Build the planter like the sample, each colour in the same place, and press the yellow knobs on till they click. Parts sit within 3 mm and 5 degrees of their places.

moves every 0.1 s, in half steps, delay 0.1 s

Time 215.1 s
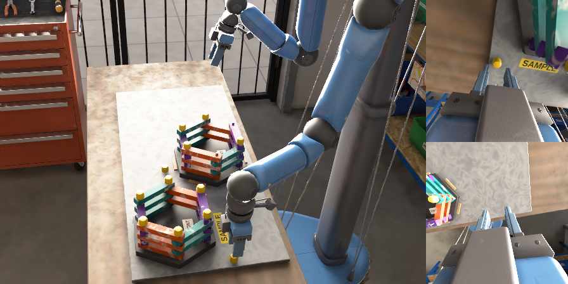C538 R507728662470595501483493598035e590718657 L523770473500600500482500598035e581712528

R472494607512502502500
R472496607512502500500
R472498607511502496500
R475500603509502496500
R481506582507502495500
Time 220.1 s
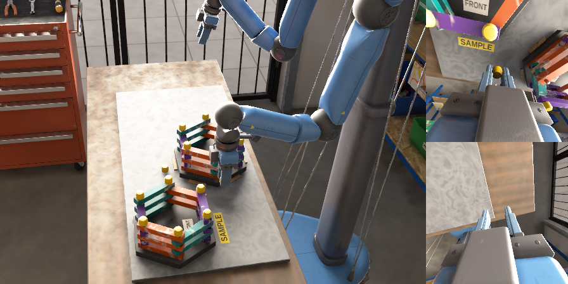C538 R497729698474596512484484597035e573717664 L515751527499600499481501598023e589716547

L487474593501500508500
L487478591503500509500
L490486579
L491496563
L492506543502502498500
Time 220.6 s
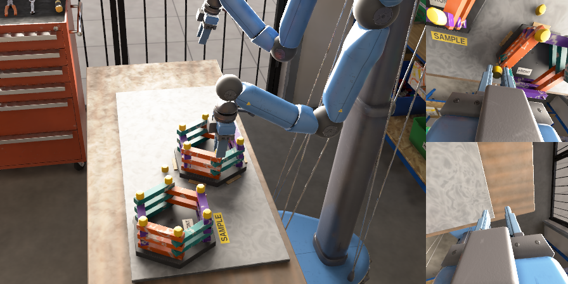C538 R498729698474596512484484597035e573717664 L512746550493600499481499598023e590717551

L496512524501502496500
L499510508501500496500
hold
hold
hold
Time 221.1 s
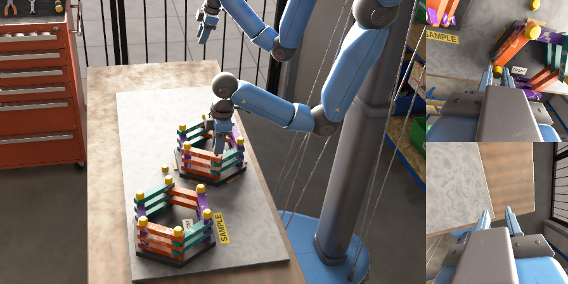C538 R497729698474596512484484597035e573717664 L511748553496600500482499598023e589717552

L500504502500500498500
L500508502
L500510500501500496500
L500510500499500496500
L500510500499500496500
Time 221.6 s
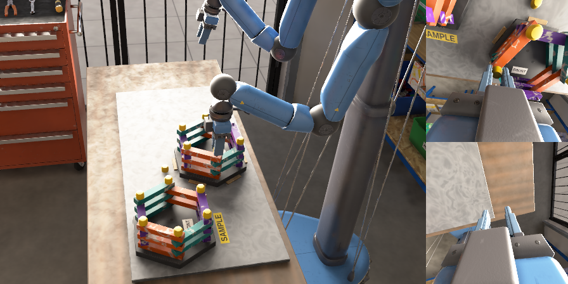C538 R497729698474596512484484597035e573717664 L511750553498600500482500598023e588716552

L500510500501500496500
hold
L500504500
hold
hold
